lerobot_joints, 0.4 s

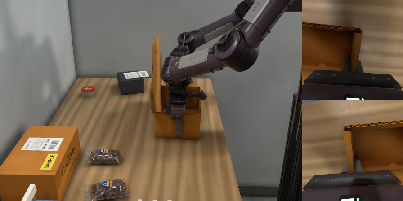R joints 0 24 -20 78 -49 -60 70, 370 -226 812, 0 0 -100, 6 100 0, 9. L joints 32 13 -71 62 -55 -47 111, 383 34 813, 0 0 -100, 6 100 0, 9. Torso joints 946. Base. Camera 408 1242 1501, 5 -90 -42, -100 -5 -2
{"right_j1.pos": -0.3, "right_j2.pos": 24.0, "right_j3.pos": -20.3, "right_j4.pos": 78.2, "right_j5.pos": -49.0, "right_j6.pos": -59.8, "right_j7.pos": 70.3, "right_grip.pos": 9, "left_j1.pos": 32.2, "left_j2.pos": 13.0, "left_j3.pos": -71.4, "left_j4.pos": 62.4, "left_j5.pos": -55.3, "left_j6.pos": -46.9, "left_j7.pos": 110.8, "left_grip.pos": 9, "t1.pos": 946.2, "forward.pos": 0.0, "left.pos": 0.0, "turn_left.pos": 0.0}

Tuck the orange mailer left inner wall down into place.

{"right_j1.pos": -0.3, "right_j2.pos": 24.0, "right_j3.pos": -20.4, "right_j4.pos": 78.2, "right_j5.pos": -49.1, "right_j6.pos": -59.8, "right_j7.pos": 70.2, "right_grip.pos": 8, "left_j1.pos": 32.0, "left_j2.pos": 12.4, "left_j3.pos": -72.4, "left_j4.pos": 60.3, "left_j5.pos": -52.8, "left_j6.pos": -45.7, "left_j7.pos": 109.2, "left_grip.pos": 7, "t1.pos": 944.6, "forward.pos": 0.0, "left.pos": 0.0, "turn_left.pos": 0.0}
